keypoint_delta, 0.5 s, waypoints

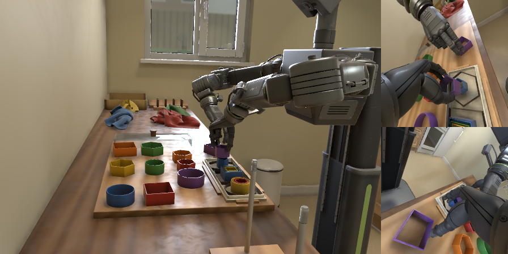R 113 295 1130, 0 100 -1, 52 -1 -85, 75, tips 13 -5 105, 20 83 106, 6 83 105, -8 34 56, -18 33 50. L 114 291 997, 0 100 -1, 63 -1 -78, 39, tips 12 -13 104, 20 -64 105, 5 -64 105, -9 -36 47, -19 -36 43. Base. Camera 388, 1 22 97, 100 -4 0

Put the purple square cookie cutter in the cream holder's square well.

R496511546490499497508500509t500500500m500500500r500500500l500500499 L506504512490501515509500493t501488498i499506499m500506498r500500500l500500500 B500500500
